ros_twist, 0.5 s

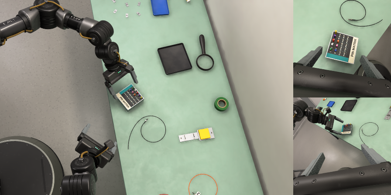R 507 -86 267, 34 67 -66, 71 -64 -29, 103. L 650 169 54, 29 -50 -82, -86 -50 0, 106. Camera 476 -463 1566, 16 35 -92, 98 -20 9

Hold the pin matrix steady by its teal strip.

right_twist: {linear: {x: 0.133, y: 0.149, z: -0.090}, angular: {x: -0.13, y: -0.19, z: 0.32}}
right_gripper: {position: 0.020}
left_twist: {linear: {x: -0.006, y: 0.011, z: 0.018}, angular: {x: -0.08, y: -0.08, z: 0.64}}
left_gripper: {position: 0.038}
